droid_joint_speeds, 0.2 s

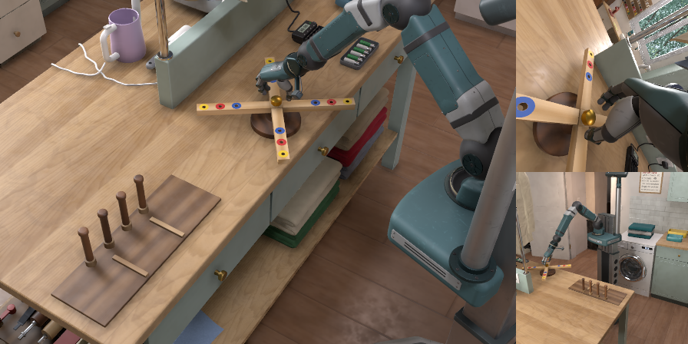R joints 0 44 98 -4 -28, 699 2 110, 14 -28 -95, 93 38 2, 54, tips 15 11 125, 24 82 126, 6 78 126. Torso joints 766. Camera -441 1053 1358, 53 -46 -71, -65 -76 1

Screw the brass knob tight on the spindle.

[-0.03, 0.06, 0.08, -0.28, -0.52, 0.49, 0.000, 0.005, 0.000, 0.000, -0.010, 0.000, 0.000, -0.007, 0.000, 0.000]
